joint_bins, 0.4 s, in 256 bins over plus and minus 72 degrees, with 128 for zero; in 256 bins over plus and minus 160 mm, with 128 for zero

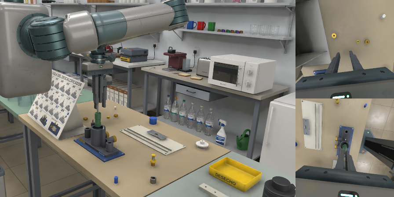R joints 103 16 -109 137 -92 70 29, 360 -33 230, 0 0 -100, -100 0 0, 7. L joints 90 42 -116 112 -100 66 -17, 537 221 101, 0 0 -100, 100 1 0, 39. Torso joints 861. Base. Camera -276 -1027 590, 66 70 -28, 74 -67 5

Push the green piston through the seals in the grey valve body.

122 127 124 127 120 128 130 1 128 128 128 128 128 128 128 79 128 128 128 128
